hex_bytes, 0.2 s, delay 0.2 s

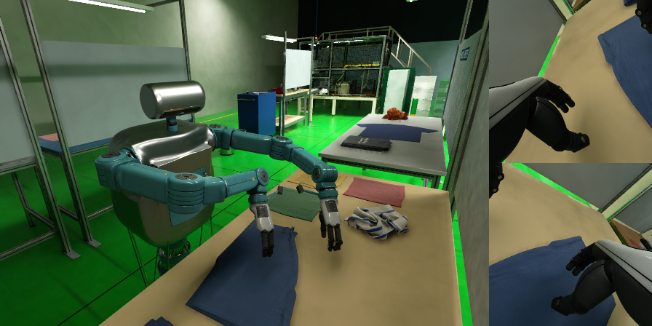R 53 547 715, 0 100 0, 9 0 -100, 54, tips 15 12 124, 21 81 126, 4 81 125. L 260 548 736, 0 100 0, -10 0 100, 54, tips 15 -13 124, 21 -82 126, 4 -82 125. Base. Camera 1435, -1 34 94, 100 3 0

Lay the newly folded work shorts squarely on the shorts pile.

800800800800800800713800800800800800800800800800800800800800800800705800800800800800800800800800743A60680
